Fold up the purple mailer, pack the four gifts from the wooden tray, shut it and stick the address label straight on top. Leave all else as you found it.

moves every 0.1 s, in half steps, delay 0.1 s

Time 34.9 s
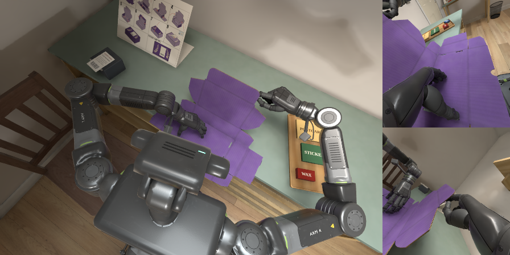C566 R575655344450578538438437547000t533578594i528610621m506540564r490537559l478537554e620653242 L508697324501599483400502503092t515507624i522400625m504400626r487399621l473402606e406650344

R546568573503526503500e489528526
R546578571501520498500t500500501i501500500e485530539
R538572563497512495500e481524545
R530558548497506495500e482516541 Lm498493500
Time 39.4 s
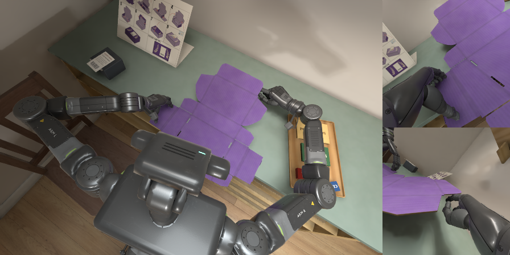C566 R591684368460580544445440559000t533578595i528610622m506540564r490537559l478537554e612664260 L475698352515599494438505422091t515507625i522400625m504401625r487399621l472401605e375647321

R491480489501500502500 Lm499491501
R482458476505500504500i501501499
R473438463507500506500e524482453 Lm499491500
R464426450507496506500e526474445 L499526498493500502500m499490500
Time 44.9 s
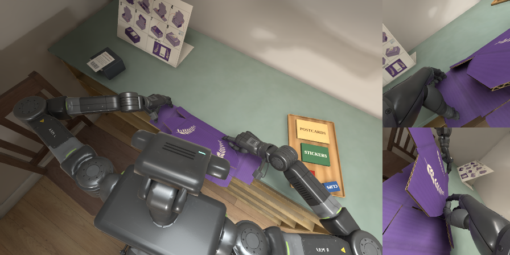C566 R557693309485598515431479569000t533578595i529610621m506540564r490537559l478537554e622650221 L475698352515599493438504422092t515507625i522400625m504399625r487399621l472401605e375647321

hold
hold
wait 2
Ri500494503
hold
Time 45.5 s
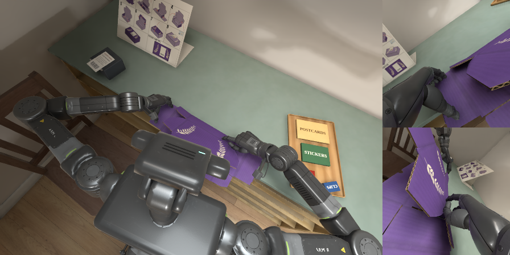C566 R557693309485598515431479570000t533578594i529610621m506540564r490537559l478537554e622650221 L475698352515599493438504422092t515506625i522400625m504399625r487399621l472401605e375647321

Lt503496500
Ri501496502
Ri501494502 Lm498502501
Ri500493502 Lm498502502
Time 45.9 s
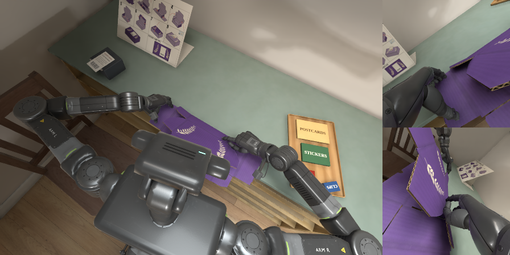C566 R557693309485598515431479569000t533578594i529610622m506540564r490537559l478537554e622650221 L475698352515599493438504422093t515507624i522400625m504399625r487399621l472401605e375647321

Ri500492502
Ri500494501
Ri501496501
Lt504494502
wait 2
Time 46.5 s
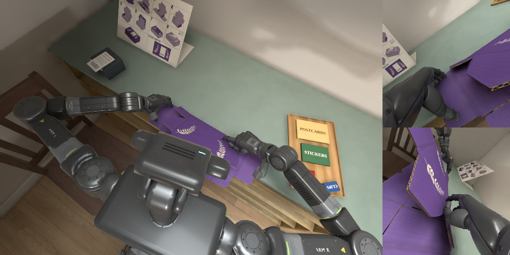C566 R557693309485598515431479570000t533578594i529610621m506540564r490537559l478537554e622650221 L475698352515599493438504422093t515507624i522400625m504399625r487399621l472401605e375647321

hold
Lm498503501
hold
Rt501499501 Lt504494501
Lm499503501
hold
Lt504493502
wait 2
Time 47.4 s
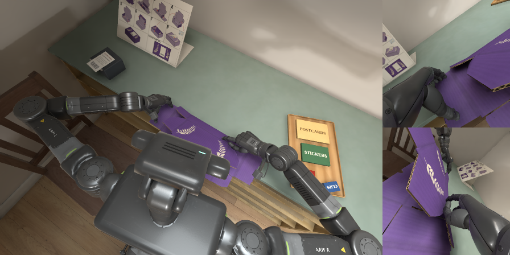C566 R557693309485598515431479570000t533578594i529610621m506540564r490537559l478537554e622650221 L475698352515599493438504422093t515507624i522400625m504399625r487399621l472401605e375647321

Lt503492502m498503502
hold
Rt500498501
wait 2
Rt500499501i500496501
hold
Lm497504501
Lm497504502
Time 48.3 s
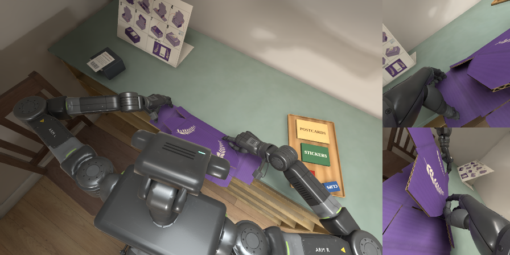C566 R557693309485598515431479570000t533578594i529610621m506540564r490537559l478537554e622650221 L475698352515599493438504422092t515507625i522400625m504399625r487399621l472401605e375647321

hold
Lt503493501
R503500505502494501500
R506492510503488503500 Lm498505501
R508478515506480508500
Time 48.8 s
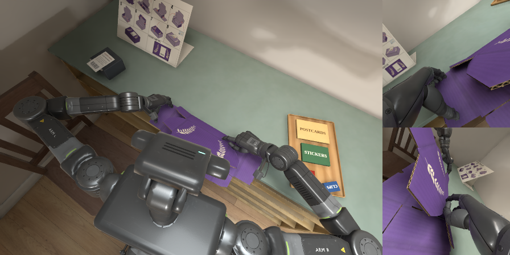C566 R557693310485598516430478568000t533578594i529609621m506540564r490537559l478537554e622650221 L475698352515599493438504422093t515507624i522400625m504399625r487399621l472401605e375647321

R509460519509476511500t500500501
R511444522511474513500
R509432526510474515500t500501500i501501500 Lt503492502
R514420533510476515500i500503499 Lt503491502
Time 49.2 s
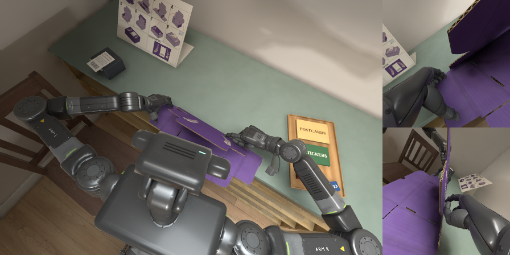C566 R559684313474595518422468554000t533577595i529606622m506540564r490537559l478537554e622650223 L475698352515599493438504422093t515508624i522400625m504399625r487399621l472401605e375647321

R518412538510480515500i500503499
R524406548510486517500e498494545 Lm498505502
R528412556509492519500i500501500e497492547
R534426564511502520500i500501500 Lt503491502
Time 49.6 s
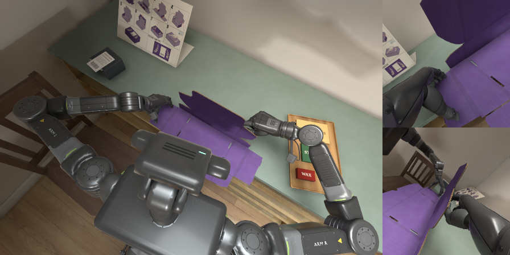C566 R562666321461590521421455541000t533578595i529609622m506540564r490537559l478537554e622651231 L475698352515599493438504422093t515507624i522400625m504399625r487399621l472401605e375647321

R539446569511508520500
R542470574511516520500 Lt503491502
R540490572510520517500
R534504557509520513500 Lt503490502
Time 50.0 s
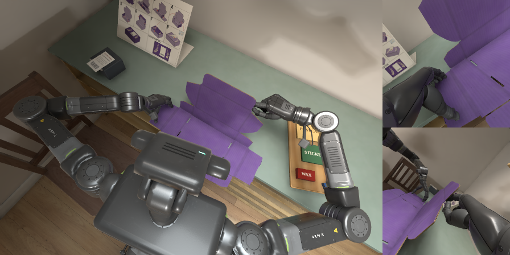C566 R570656335451581531431442542000t533578595i529610621m506540564r490537559l478537554e621651239 L475698352515599493438504422093t515507624i522400625m504399625r487399621l472401605e375647321

R522504539506514508500
R509504519
R502502509
R501502502500502500500
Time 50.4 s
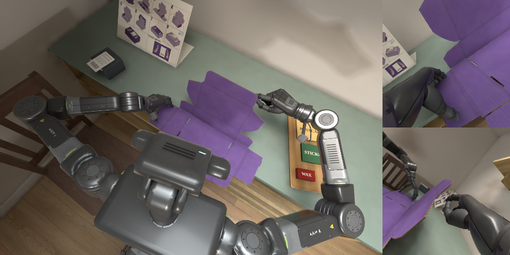C566 R574657342449578537437437545000t533578595i529610622m506540564r490537559l478537554e620654242 L475698352515599493438504422093t515507624i522400625m504399625r487399621l472401605e375647321

R499500502
R499500502e502494494
Lt503489502
hold
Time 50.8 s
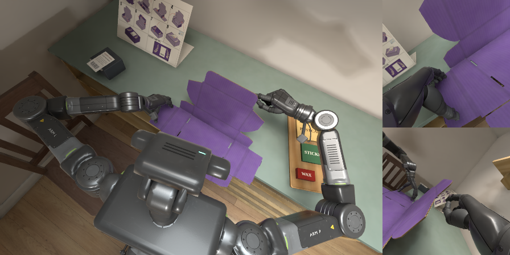C566 R574657342449578538437437546000t533578595i529610622m506540564r490537559l478537554e620654241 L475698352515599493438504422093t515507624i522400625m504399625r487399621l472401605e375647321

hold
Lm499506502
hold
R499502504
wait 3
R511502497 L499522498
R527504487 L499518498
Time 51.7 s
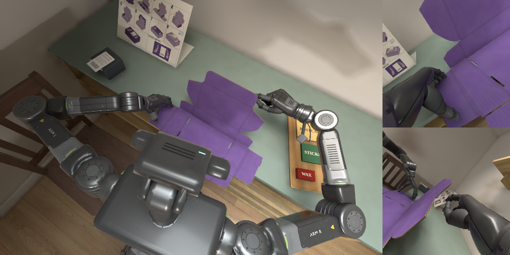C566 R574657342449578538437437546000t533578595i529610622m506540564r490537559l478537554e621654241 L475698352515599493438504422093t515507624i522400625m504399625r487399621l472401605e375647321

R551506473500502500500 L499510498t503489502
R569508461 L497502497493500502500m498506501
R586512452500502500500e506494448 L497490495495504505500
R590514446500504500500e505490445 L497478495496508505500t500497500
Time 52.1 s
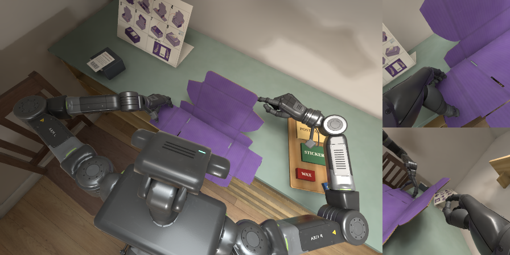C566 R583658337450578538438437546000t533578595i529610622m506540564r490537559l478537554e621654236 L475698352515599492438503422085t518500626i522400625m504399626r487399621l472401605e375646321

R581518440498508499500 L498464493501518504500t498507499m500502500
R567526438495512496500 L493456494505526504500t497510498m501496499
R551536437492520492500 L491454493507532504500
R534544439491528489500 L491456493507536504500m501496499
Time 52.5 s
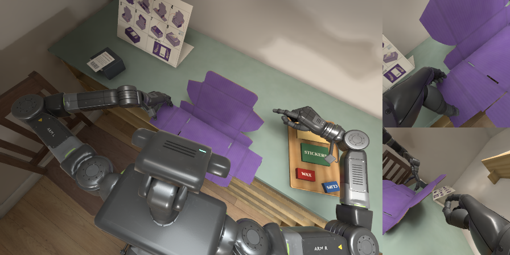C566 R600662326452578540440438550000t533578595i529610622m506540564r490537559l478537554e622652223 L474692351511599491429501429086t516502625i522400625m503404626r487399621l472401605e374644320

R519550439489532489500 L491454493507538504500
R508550442486534490500 L492456492507536504500
R498548448486536490500 L491454493509536507500
R492544454488536492500 L491456493507536506500
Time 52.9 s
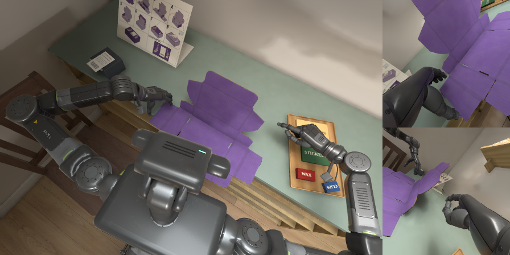C566 R606672314467584543448446567000t533578595i529610622m506540564r490537559l478537554e620646205 L472683350506600494414502449091t515506624i522400625m504400625r487399621l472401605e373642319

R490540462488532492500 L491458493507534504500e503484503
R489536466489530495500 L491462493507530504500
R491526474491524495500 L493472496505522504500
R493516481495516496500 L497482497501516502500
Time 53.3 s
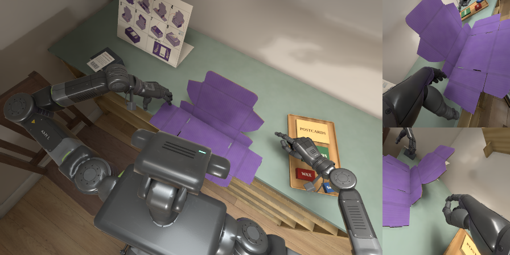C566 R605681306482589541463455581000t533578595i529610622m506540564r490537559l478537554e615637192 L471674349501600499404501471092t515506624i522400625m504400625r487399621l472401605e374640320

R496508491 L498490499
hold
L500500500500500500500
hold
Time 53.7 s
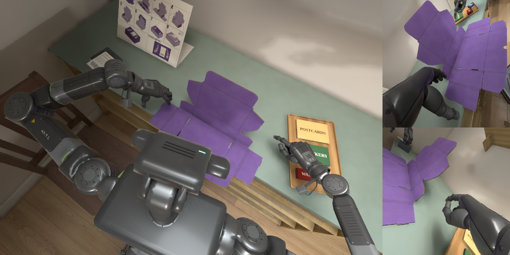C566 R604684303486590540469457585000t533578595i529610622m506540564r490537559l478537554e614634189 L470672349500600500403500478092t515506624i522400625m504400625r487399621l472401605e374639320

hold
hold
hold
R499498498 L500500500
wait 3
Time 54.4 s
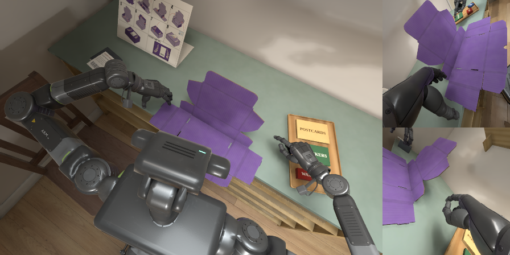C566 R604683303486590540469457585000t533578595i529610622m506540564r490537559l478537554e614634189 L470672349500600500402500478092t515506624i522400625m504400625r487399621l472401605e375639321

B497501499
B488503495
R499496498 B475507489
B462511483
B452514479
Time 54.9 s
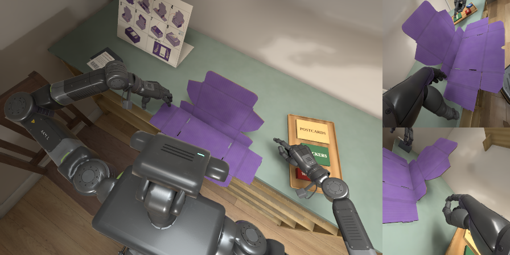C566 R603684299486591540470458585000t533578595i529610622m506540564r490537559l478537554e610634183 L470673346500600500402500479092t515506624i522400625m504400625r487399621l472401605e373639318

B444516476
L498500501 B439518474
B436519472
B437519472
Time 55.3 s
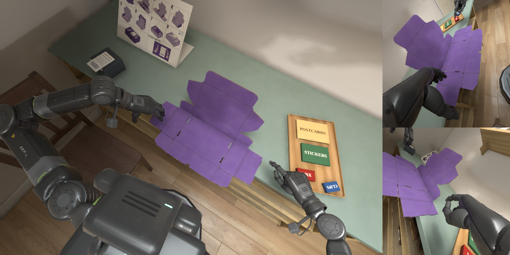C566 R592683272489590541475457587000t533578595i529610622m506540564r490537559l478537554e592634157 L462672328500600500401500486092t515506624i522400625m504400625r487399621l472401605e364639308

B443517474
R499500502 B450515478
B459512482
B471508487
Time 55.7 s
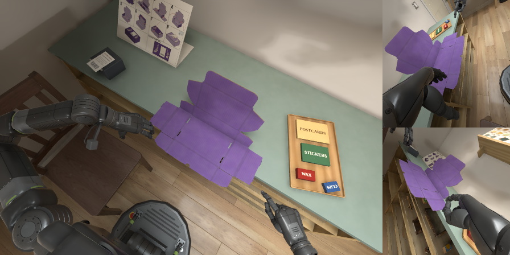C566 R578683244492590542482457589000t533578595i529610622m506540564r490537559l478537554e571634131 L453672310500600500400500493092t515506624i522400625m504400625r487399621l472401605e354639297

B484504493
hold
hold
hold
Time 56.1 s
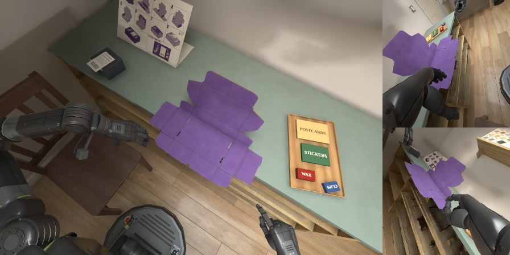C566 R573683235493590542484457589000t533578595i529610622m506540564r490537559l478537554e563634122 L450672304500600500400500495092t515506624i522400625m504400625r487399621l472401605e351639294

hold
hold
hold
hold
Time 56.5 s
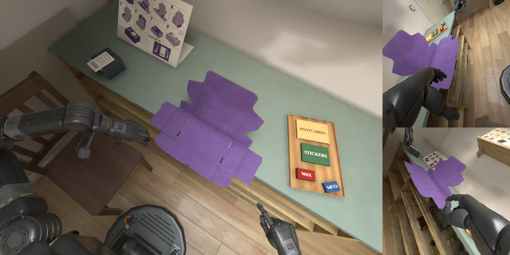C566 R574683236493590542484457589000t533578595i529610622m506540564r490537559l478537554e563634122 L450672305500600500400500495092t515506624i522400625m504400625r487399621l472401605e351639294

hold
hold
Rt501490512i499504498m500500507r500500501
Rt498459529i496511493m500510531r499500518l501498507
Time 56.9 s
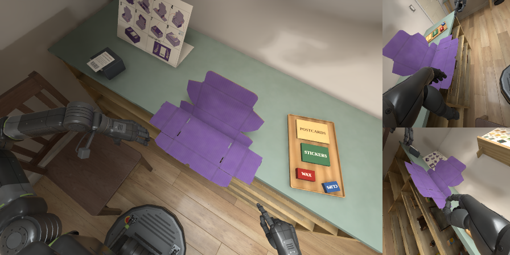C566 R574683236493590542484457589000t533578595i529610622m506540564r490537559l478537554e563634122 L450672305500600500400500495092t515506624i522400625m504400625r487399621l472401605e351639294

Rt490415525i494516488m499543549r498524548l499505533
Rt484407503i494515488m497578537r496571551l495542550
Rt487429485m497573512r498586525l488581526
Rt492463482m501543496r500562499l492579494
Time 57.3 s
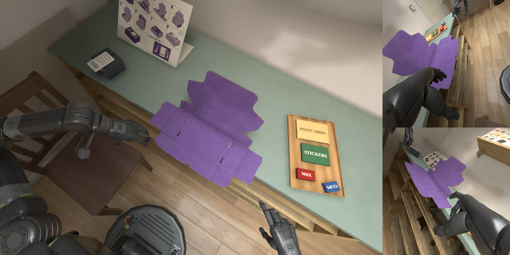C566 R574683236493590542484457589088t524501625i523626610m503582615r488562610l476544592e563634122 L450672305500600500400500495092t515506624i522400625m504400625r487399621l472401605e351639294

Rm501520493r501525492l497542482
Rt498496495r500512493l502512489
Rl502505494
Rl501504495
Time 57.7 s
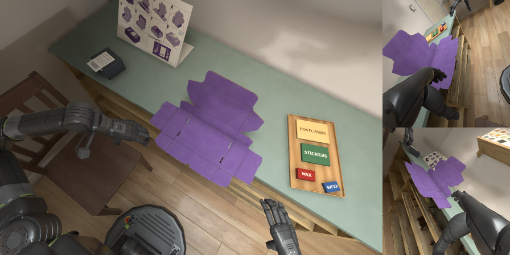C566 R574683236493590542484457589096t516464608i521629607m504629609r488626608l468621588e563634122 L450672305500600500400500495092t515506624i522400625m504400625r487399621l472401605e351639294

Rt499500499
R493498504498500499500t500504505i500495505m500495505r500495504l502493507 L506500502500502500500t500494500i499506500m500505500r500505500l500504502
R482500514494500498500t500510509i500490509m500489509r500490509l502489511 L519502507500504500500
R463504527488498499500t500511509i500488510m500487510r500489509l502490510 L539506515500510500500t500495500i500505500m500505500r500505500
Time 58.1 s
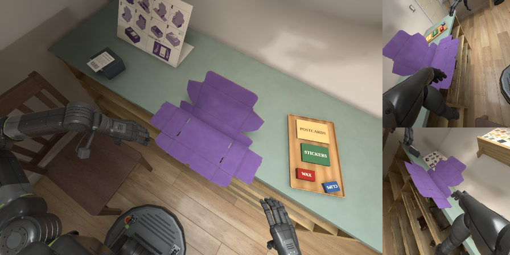C566 R573683236493591542484458589096t515465608i521628608m504629610r487629605l470623586e563634122 L451672305500600500400500496088t515505624i521402625m504401625r487401621l472402606e351639294

R447506541480496497500t500510507i500486510m500487509r500489509l501491508 L562512524500516500500t500492501i500504501r500503500
R431508553476496495500t500507504i500486509m500487508r500488508l500490508 L579514529500520500500t500499500i500501500m500502500
R422510563473498494500t500505502i500485507m500487506r500488507l500490507 L594518535500522500500
R416510568471500494500t500504502i500485504m500487503r500487504l500491506e544622616 L602518537500524500500
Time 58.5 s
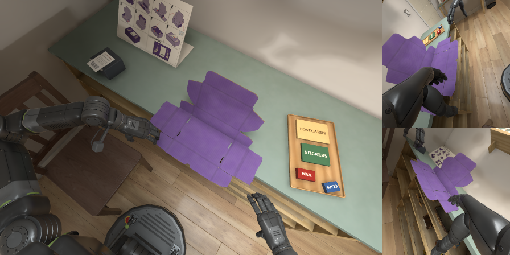C566 R563685243494595530481469593096t515478618i521612621m504613622r487615618l472609599e568640130 L462674309500600500400500506075t515497625i521408626m504406625r488406621l472405607e363640302

R416508570469500493500t500505503i500489502m500488501r500488502l501491505e537620643 L606520538500524500500
R416510568473500494500t500508504i500491500m500488500r500489500l501492504e523590654 L606518536502526499500
R424508556485500496500t500509504i500490500m500488500r500488500l500492504 L604518536502526499500
R432510541499502498500t500512503i500488500m500488500r500488500l500490503 L604516536501526498500e624508516
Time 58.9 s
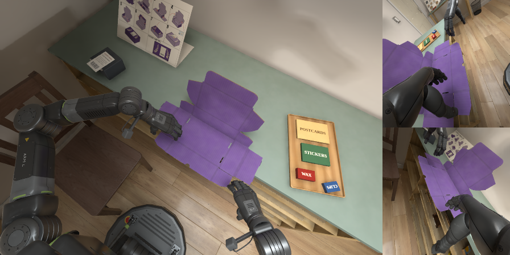C566 R547688257498600510480490597096t515484621i521595626m504596625r487598622l472597606e576662156 L483679317499600500403499523077t515499624i521407625m504406625r488406621l472405607e386642311

R450510523516506500500t500510502i500488500m500488500r500488500l500490502 L604518536501524498500e627506505
R461510512529508502500t500509501i500488500m500488500r500488500l500489501 L600520534502524499500
R472510505537510502500t500510500i500495500m500495500r500490500l500495500 L582534527502520499500
R470512504538508505500t500510500i500496500m500496500r500495500l500496500 L561548521502514499500
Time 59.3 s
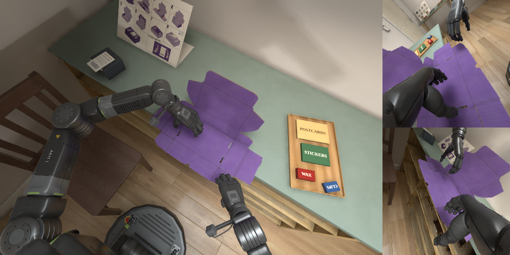C566 R536690263499599517483483597067t515498625i521580625m504580625r487582622l472583610e575668164 L505683324499600499408499540078t515499624i521407625m504406625r488406621l472405607e411643313

R471512506538508505500t500509500r500497500l500497500 L532560513501508498500
R469510508539508503500t500510500m500498500r500499500 L512560508
R469512508539510503500t500510500 L501550502
R467512507541510503500t500504500i500497500m500498500 L498534499502500501500
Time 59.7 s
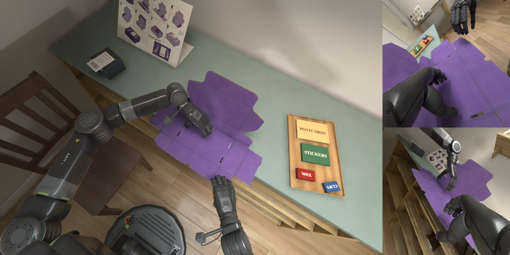C566 R531692266498591542490458590051t515510625i521576626m504576625r487577622l472578610e571675155 L514694327500600499411500546078t515499624i521407625m504406625r488406621l472405607e424650310

R469512506540510505500t501517497i499490498m500494499 L498522499
R471514508538508505500t500503499i500499500m500499500 L496520499
R475518514535508502500i500504500m500502500 L496522501
R479520523531510500500 L496524501m500499501
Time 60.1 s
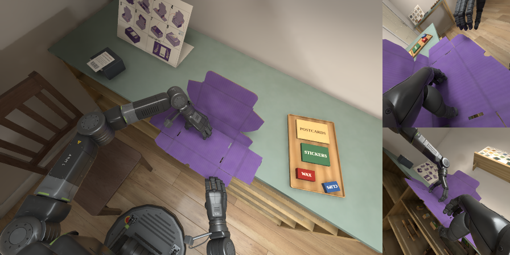C566 R524694268498575566497434575032t516523623i521570625m504572625r487577622l472578610e560690149 L514698327501600500411501546077t515500624i521407625m504407624r488406621l472405607e424652310

R483524531523510500500
R488524536515508500500 Li500498500
R495522534508506500500
R497514526 Lm500498502
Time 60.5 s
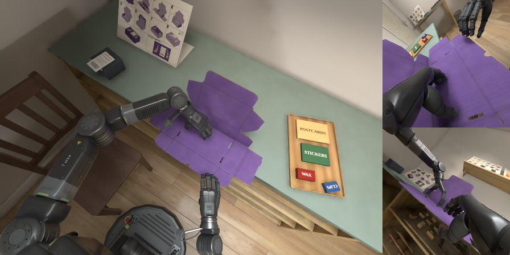C566 R521699274502563577502423563042t515518624i521576625m504576625r487577622l472578610e543706149 L514698327501600500411501546077t515500624i521408625m504408624r488406621l472405607e424652310

R498508514502502501500 Li501498500
hold
Li500499500m500497502
Li499500500
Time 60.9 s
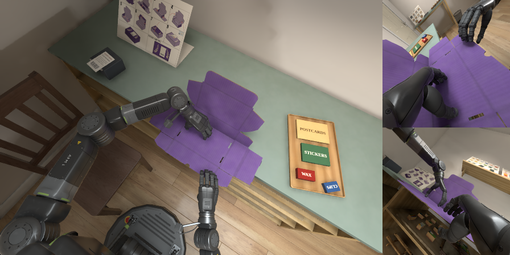C566 R520701277504562579503421561042t515518624i521576625m504576625r487577622l472578610e539710151 L514698327501600500411501546078t515501624i522406625m504408625r488406621l472405607e424652310

Lt499498501
Li500501500m499496502
hold
R503498503 Lm499495502
hold
Lt500498500
hold
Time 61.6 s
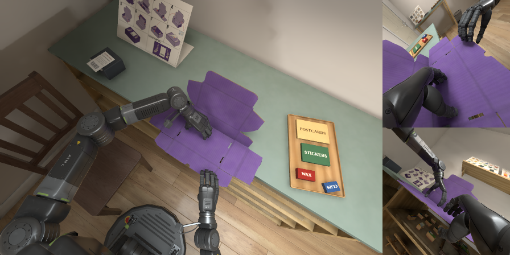C566 R521701277504561579503421561042t515518624i521576625m504576625r487577622l472578610e539710151 L514698327501600500411501546077t515500625i521407625m504408625r488406621l472405607e424652310

Lm500495502
Lm500494502
R498498506
R499498512 Lm499494501
R498500522
